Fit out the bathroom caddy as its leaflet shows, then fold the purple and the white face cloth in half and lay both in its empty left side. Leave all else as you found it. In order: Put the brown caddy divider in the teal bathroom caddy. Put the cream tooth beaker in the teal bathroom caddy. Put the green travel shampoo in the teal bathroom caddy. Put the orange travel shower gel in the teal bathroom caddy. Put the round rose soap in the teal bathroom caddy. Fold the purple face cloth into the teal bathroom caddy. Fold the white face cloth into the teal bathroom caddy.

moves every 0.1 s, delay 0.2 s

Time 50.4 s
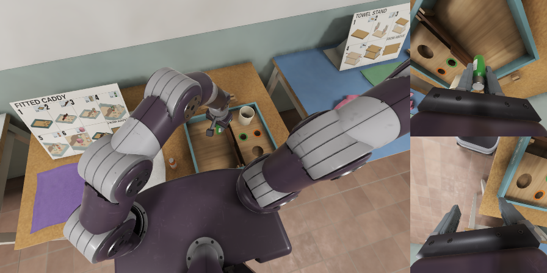C565 R588678296500600500437500578087e578551292 L515684348508599511418500557028e483574305

hold
hold
hold
hold
hold
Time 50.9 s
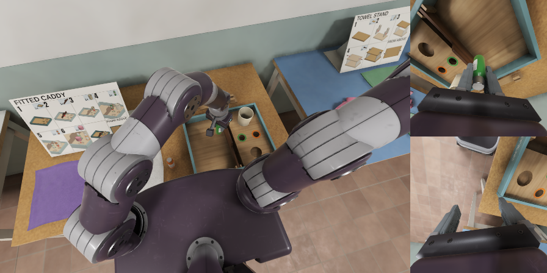C565 R589678296500600500437500578087e580551292 L516684348508599511418501557028e485574305

hold
hold
L500499499
L509498499500502500500
L521497500500504500500
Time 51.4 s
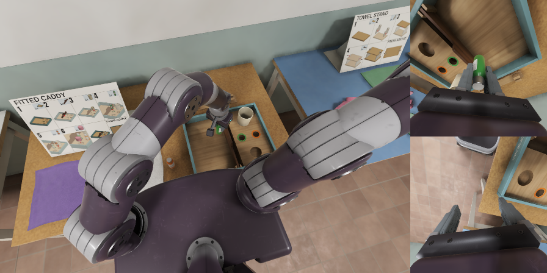C565 R589678296500600500437500578087e580551292 L516684348508599511418500557028e484574305

L533496500500506500500
L543496501501508499500
L547501500501509499500
L545508500500508499500
L535520500500506499500
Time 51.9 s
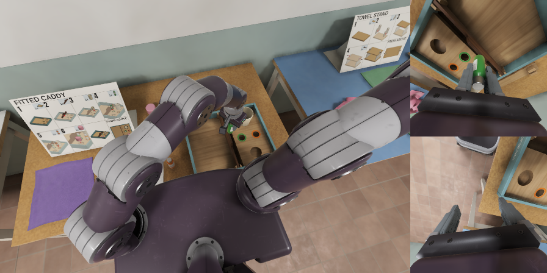C565 R589678296500600500437500578087e580551292 L532683349509599510424500565028e491578304

L524529501501504499500
L512528500501502499500
L504521500
L500511499
L499503499
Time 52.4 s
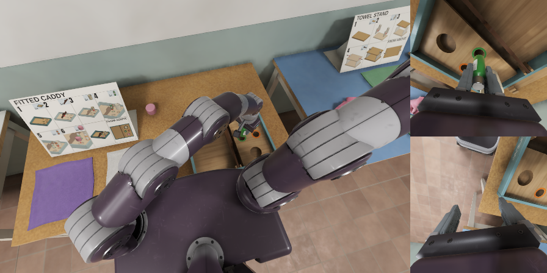C565 R589678296500600500437500578087e580551292 L545695349509599510429500571028e499595304

hold
hold
L499500499
L499501500
L500503500
L500504500
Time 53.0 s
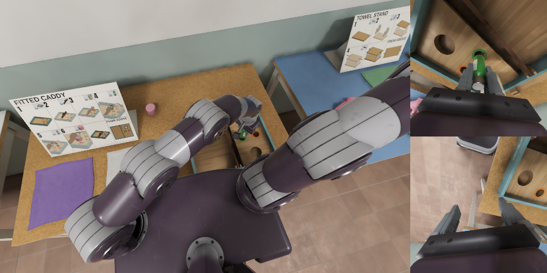C565 R589678296500600500437500578087e580551292 L545697349510599510429500571028e500598304

L500505500
L499504500
L499504499
L499504499
L499505499
